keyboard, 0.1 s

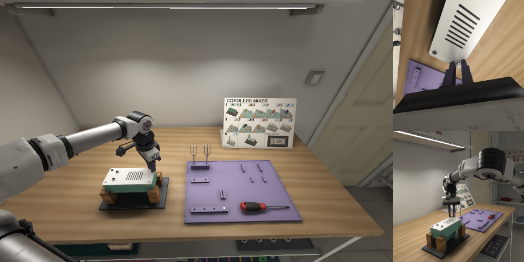R -186 491 405, 0 100 0, -68 0 74, 14. Base. Camera 633, 0 60 80, 100 0 0

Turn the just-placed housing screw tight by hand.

> x14
